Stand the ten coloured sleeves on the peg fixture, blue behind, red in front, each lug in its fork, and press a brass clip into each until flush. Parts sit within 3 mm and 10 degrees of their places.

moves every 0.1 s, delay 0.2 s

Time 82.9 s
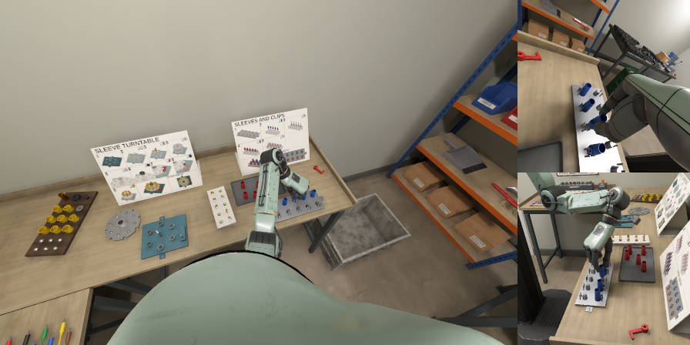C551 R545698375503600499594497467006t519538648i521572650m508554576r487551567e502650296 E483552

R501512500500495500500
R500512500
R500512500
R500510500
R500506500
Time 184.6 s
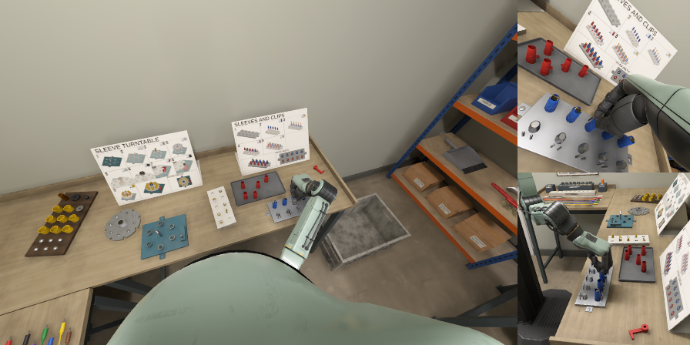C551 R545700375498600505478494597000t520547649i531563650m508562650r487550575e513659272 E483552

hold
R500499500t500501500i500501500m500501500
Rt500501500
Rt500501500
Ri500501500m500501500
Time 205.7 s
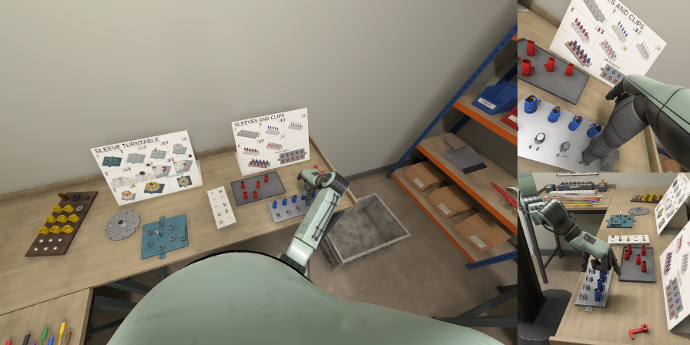C551 R554695379495600503483496598081t520488648i520625649m508551593r487549580e520656279 E483552

R498499498498502501500t499511501i499492501
R498498498497503501500t500511500i500491501
R497498498497503502500t500511500i500490500
R497498498497503502500t500511500i500489500
R497499497496504502500t500511500i500489500
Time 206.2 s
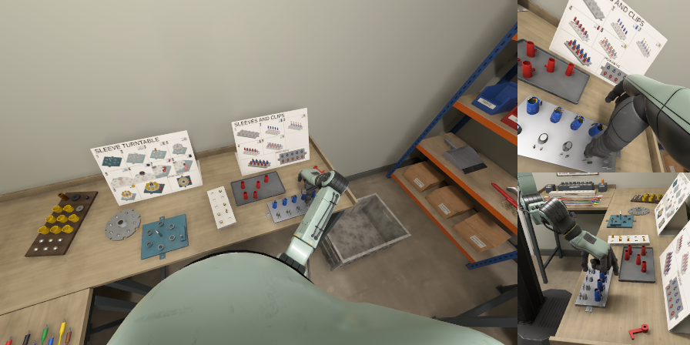C551 R554695378493600500486499599065t519500649i519616650m508552590r487549580e520656279 E483552

R496498496495506502500t500511500i500490500
R495497495495507503500t500510500i500490500
R495497495495507503500t500509500i500489500
R495497495494507503500t500509500i500489500
R495498495494507503500t500509500i500489500
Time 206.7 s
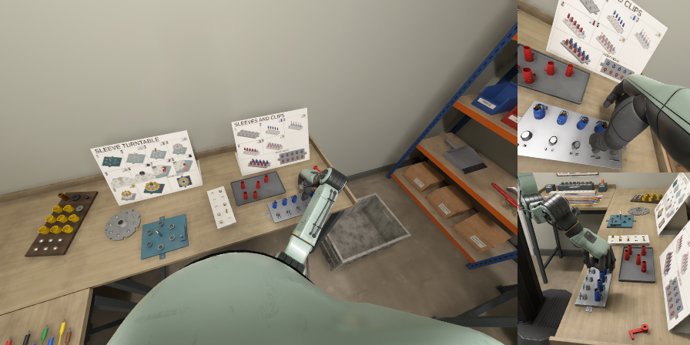C551 R551694376488599493495507600040t519516649i519599650m508552590r487549580e519655280 E483552

R495498496494507503500t500509500i501489500
R496499495494507503500t500510500i501489500
R496499495494508503500t500509500i500495500
R495499495495508503500t500504500i500495500
R496500495495507503500t500500499i500498500
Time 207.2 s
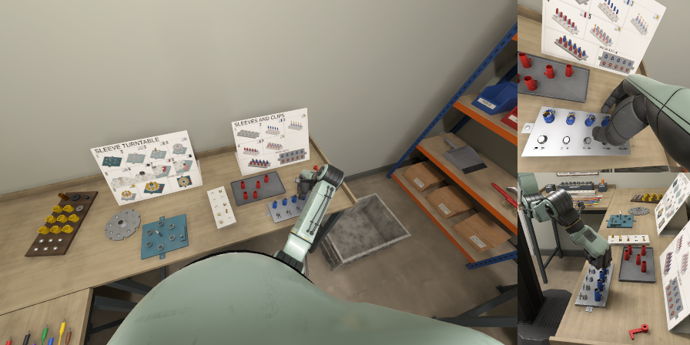C551 R548692373481597484508518598018t519530649i520582650m508552590r487549580e519655281 E483552

R497502496496505502500t500501499i500496499m500500498r500500498
R498503498497504501500t500501500i500499500m500501500r500499500
R498504499t500502500i500497500m500500499
R499504499499501501500i500498500m500500499r500500499
R499504499499501501500i500501500m500500501r500500501
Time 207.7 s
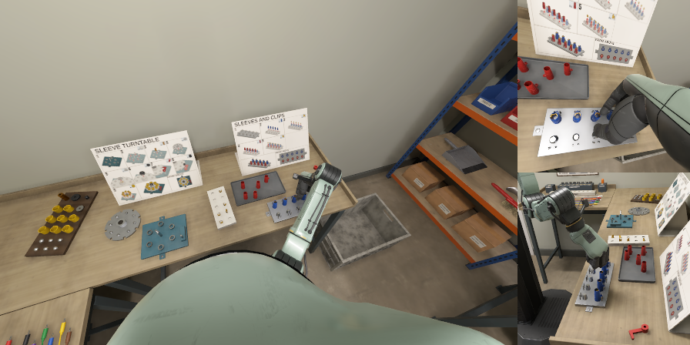C551 R546693371474594479520526594011t519535648i521577650m508553589r487548579e518655281 E483552

R499504499499502500500i500501500
Rr500500501
hold
R500500500
hold
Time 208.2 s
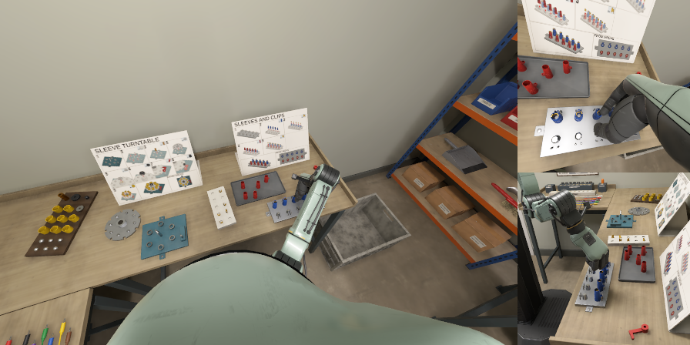C551 R546695370473594478521528594009t520536648i521576650m508553590r487548580e517655281 E483552

hold
R500504499
R500508498
R500508499
R500506500
R500504500
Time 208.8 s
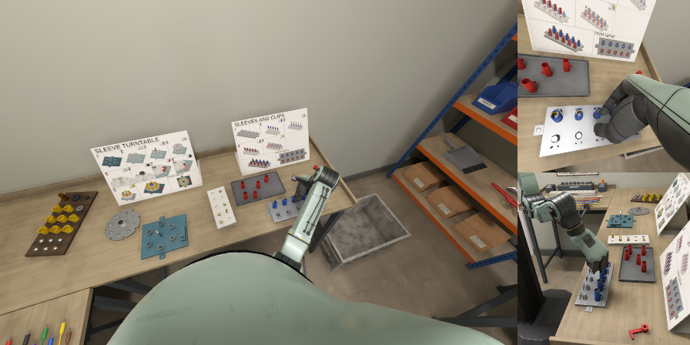C551 R546697370473594478521528594009t520536648i521576650m508553590r487548580e517656280 E483552

R500502500500499500500
R501501501500492500500
R502500501500485500500
R503500502500482500500i500501500
R503500502500482500500
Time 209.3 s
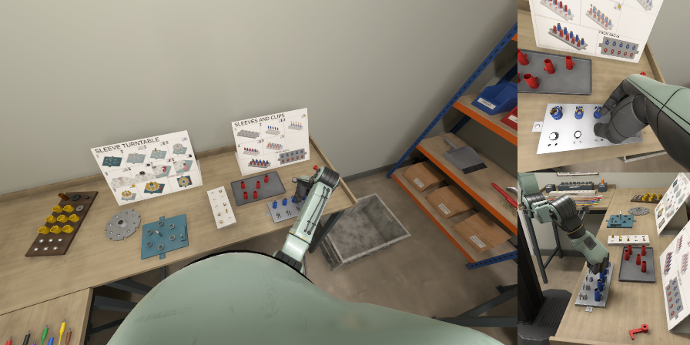C551 R546699370475594476513528595009t520536648i521576650m508553590r487548580e518655281 E483552

R502500502500482500500
R502500502500482501500
R502500502500483501500
R502500503500484500500i499501500
R501500502500490500500
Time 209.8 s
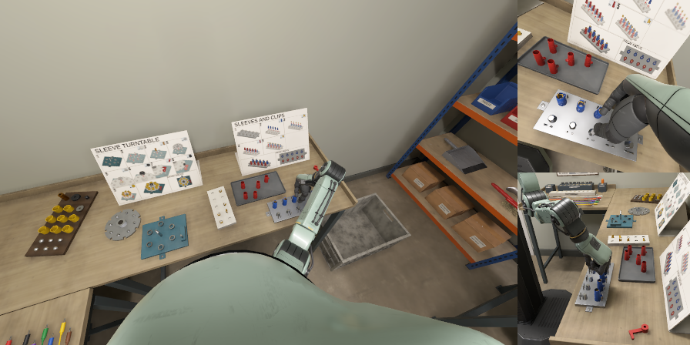C551 R548699371484594469480528594009t520536648i521576650m508553590r487548580e523651288 E483552

hold
hold
R498492500t500497500i499504500
R495484504500501499500
R480484513502504496500
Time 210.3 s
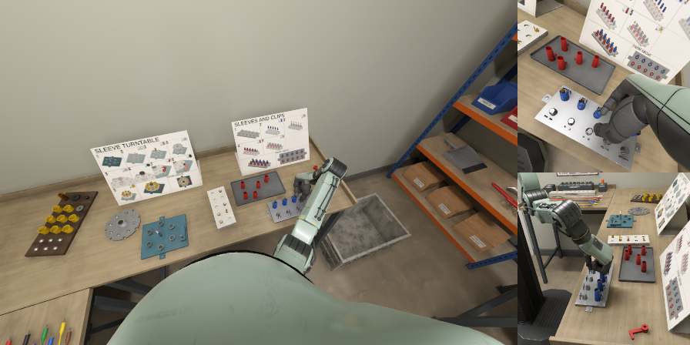C551 R548698371488594467469528591010t520536648i521576650m508553590r487548580e525649291 E483552

R464489522504507493500i500501500
R450494527506510492500
R443496530509512492500
R441500529512513493500
R442502528514513495500
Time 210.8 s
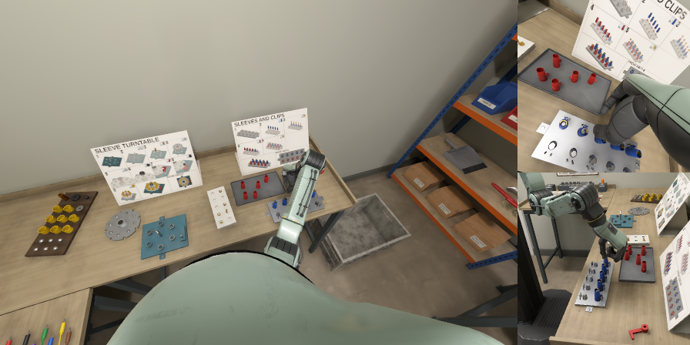C551 R531692382495597475483523596014t519533648i520580650m508553590r487548580e516651291 E483552

R447504524515511497500
R454506519515508498500
R470511511510504499500
R486514505506502499500
R496510502503501500500
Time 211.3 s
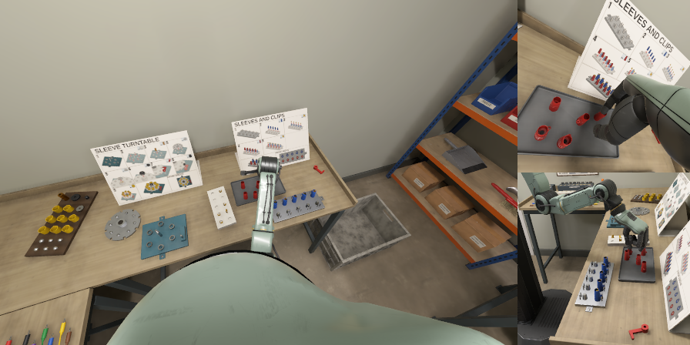C551 R503694396500600500503500600014t519533648i520580650m508553590r487548580e501657283 E483552

hold
hold
R500500500
R500501500
R498507501
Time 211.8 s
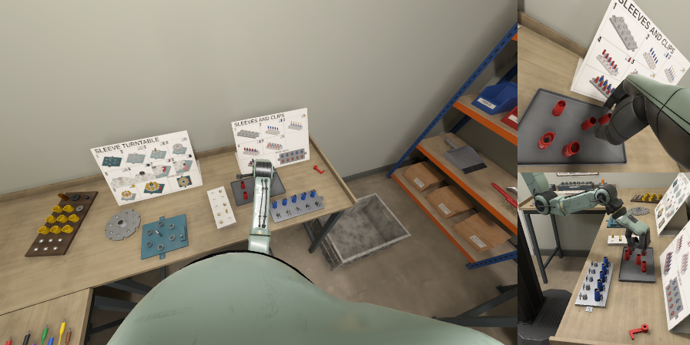C551 R501698397500600503505497600014t519533648i520580650m508553590r487548580e499658281 E483552

R497513502
R497516502
R498516501
R499515500
R500512500
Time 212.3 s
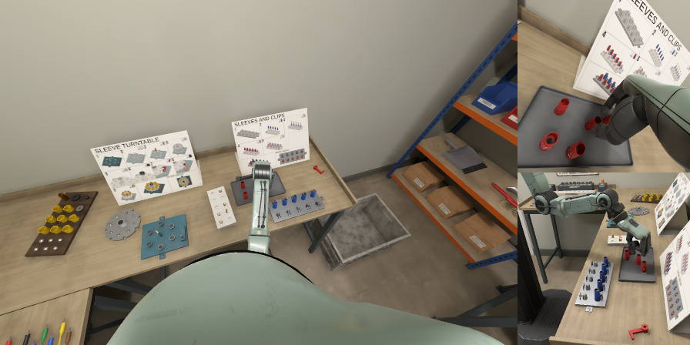C551 R500703398500600503505497600014t519533648i520580650m508553590r487548580e498658281 E483552

R500507500
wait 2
Rt500501500
Rt500504500i500496500
hold
Rt500504500
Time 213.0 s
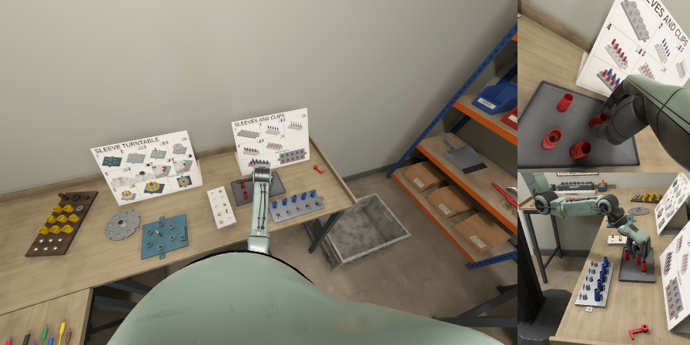C551 R500708398500600503505497600014t519533648i520580650m508553590r487548580e498658280 E483552

Rt500503500i501496500
Rt500503500
Rt500503500i501496500
R500499500t500501500i500499500
R500491500t500504499i500495499m500500498r500500498
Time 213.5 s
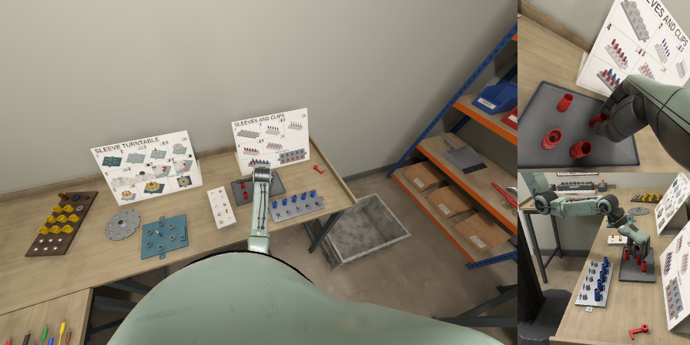C551 R500708398500600503505497600006t520538648i521575650m508553590r487548580e498658280 E483552

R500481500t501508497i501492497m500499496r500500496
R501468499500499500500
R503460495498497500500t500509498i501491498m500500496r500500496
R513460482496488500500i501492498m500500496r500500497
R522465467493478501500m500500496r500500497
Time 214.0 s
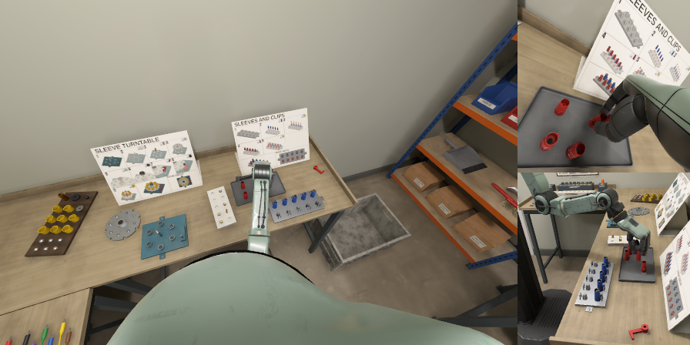C551 R500700398500600504504496600004t520539648i521573650m508552586r487548576e499658281 E483552

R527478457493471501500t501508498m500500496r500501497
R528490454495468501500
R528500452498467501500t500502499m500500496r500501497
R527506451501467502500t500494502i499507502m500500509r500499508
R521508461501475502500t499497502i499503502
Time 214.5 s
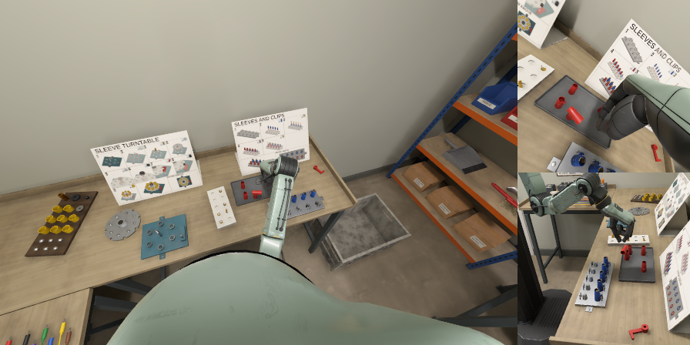C551 R511684380501600496464504593000t520547647i522565648m508553581r487549571e505658279 E483552

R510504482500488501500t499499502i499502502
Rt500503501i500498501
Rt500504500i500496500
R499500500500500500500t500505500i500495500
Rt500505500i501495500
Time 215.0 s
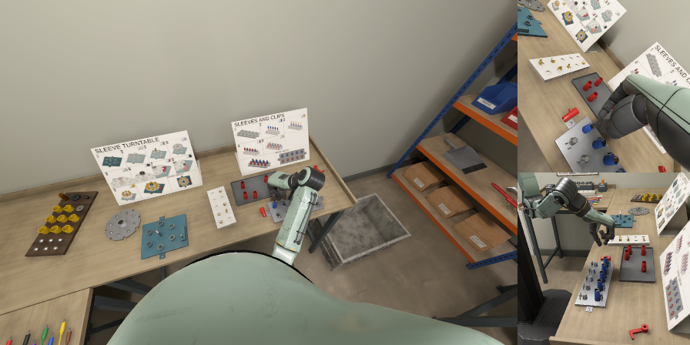C551 R519686365500600498434501575000t519545649i522569650m508552589r487548579e510659274 E483552

Rt500503500i500496500
R499500498501496499500t500499500i500500501
R495500497503489499500t500492500i499507500
R491500494506481498500t500486500i499511499
R489499491508475497500t500486500i498517500
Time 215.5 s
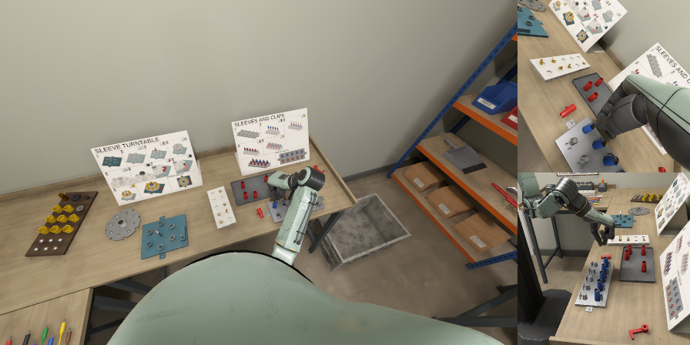C551 R519686364501600499432501573000t519548649i522565651m508552589r487548579e510660273 E483552

R487500489511469497500i499510499
R485501488515464498500
R485503488518464498500
R487506489520466498500
R488511490521470499500
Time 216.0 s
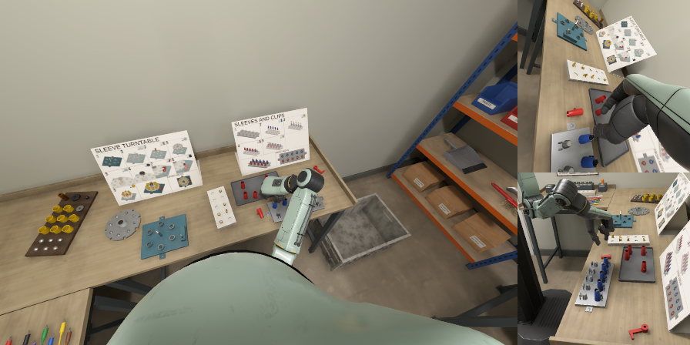C551 R513686360501598519405495529014t519533649i520579650m508553589r487548579e509660272 E483552

R489516491522474499500
R490522492521477499500
R492534492518483498500
R494541493513489497500
R496534496507495497500
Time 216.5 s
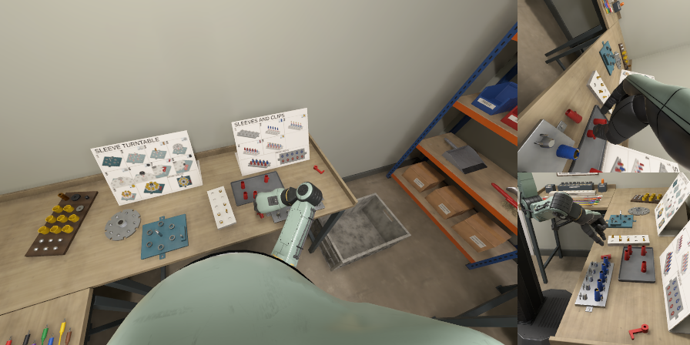C551 R505695356483581556405500470014t519533649i520579650m508553589r487548579e505663261 E483552

R499521498
R500510499
hold
hold
hold
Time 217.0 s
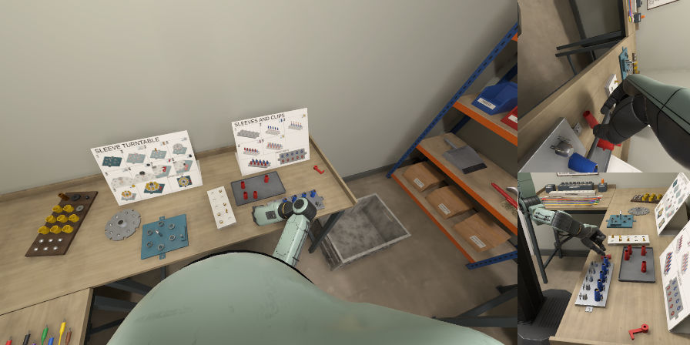C551 R504708355481576562407506464014t519533649i521579650m508553589r487548579e503664257 E483552

hold
R500505500500499500500
R500510500
R500512500
R500511500
R500510500
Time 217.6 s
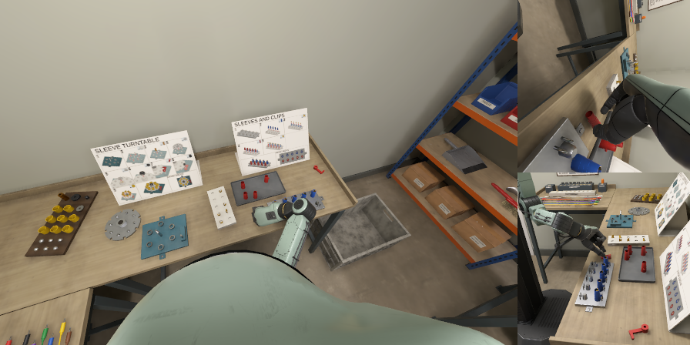C551 R504710355481576562407506463014t519533649i521579650m508553589r487548579e503664258 E483552

R500508500
hold
R500501500
hold
hold
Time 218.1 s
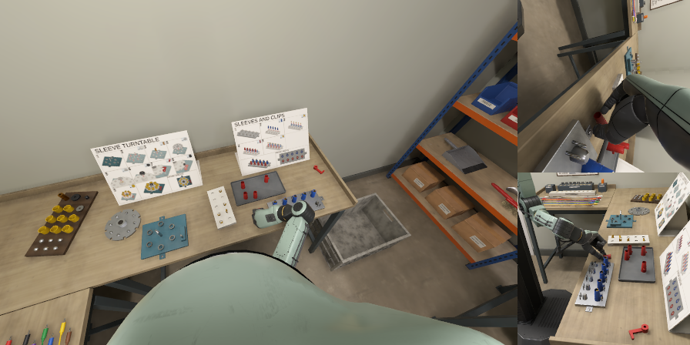C551 R504714355481576562407506463014t519533649i521579650m508553589r487548579e503664258 E483552

Rt500504499
Rt500507500i500496501
hold
Rt500504500i500495500
Rt500505500i501494500
Rt500503500i500497500
Rt501504499i501495499m500500499
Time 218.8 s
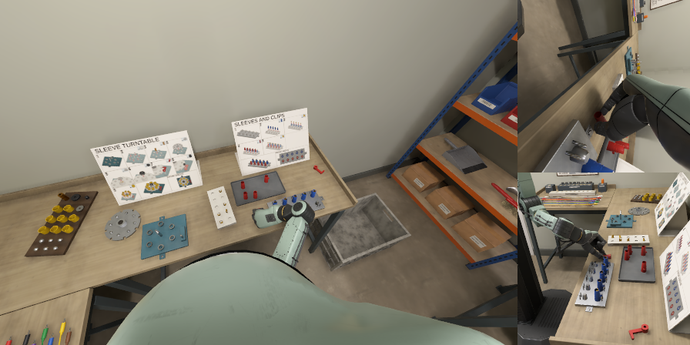C551 R504714355481576562407506463006t519539649i521575651m508553589r487548579e503664258 E483552

Rt501508497i501491497m500500496r500500497
Rt501509497i502490497r500500496
Rt501511497i502489497m500500496
Rm500500496r500500497
Rm500500496r500500497
Rm500500496r500500497
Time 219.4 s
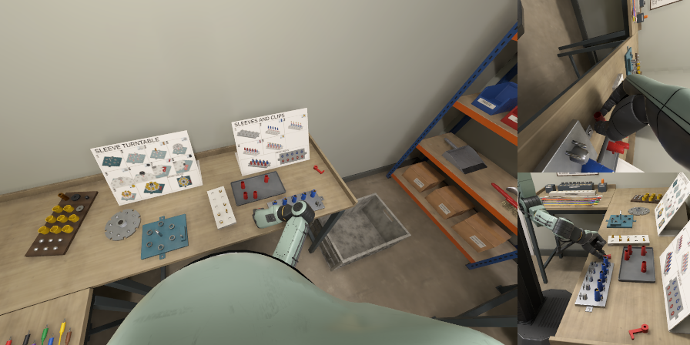C551 R504714355481576562407506463004t520540649i521573651m508553585r487548576e503664258 E483552

Rm500500496r500501497
Rm500500496r500501497
hold
Rm500501497r500501497
R500498500
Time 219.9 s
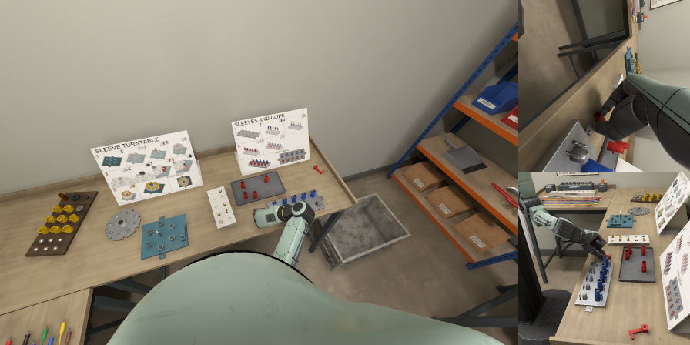C551 R504714355481576562407506463004t520540649i521573651m508553578r487549571e503664258 E483552

R500496500
R499493500r500502499
R499492500t501507498i501493498
R500491500t501505499i500495499m500500502r500500501
R500491500m500499503r500499503
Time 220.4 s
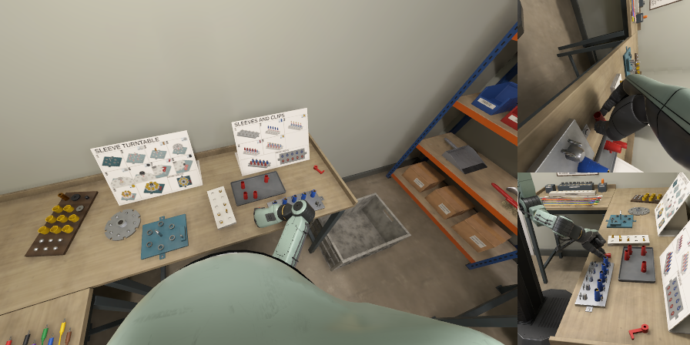C551 R503712355481576562407506463004t520540649i521573651m508554576r487551568e503664258 E483552

R500491500m500499504r500499503
R500491500r500499503
R500493500
R500495500
hold
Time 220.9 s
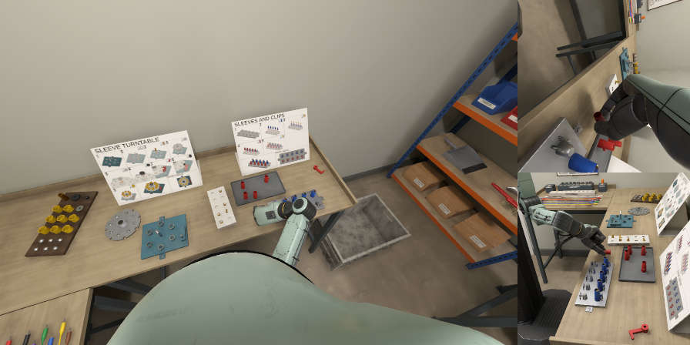C551 R504707355481576562407506463005t520540649i521574651m508553580r487550572e503664258 E483552

Ri501494498m500500501r500500501
hold
hold
R500490501
R501478503499501502500
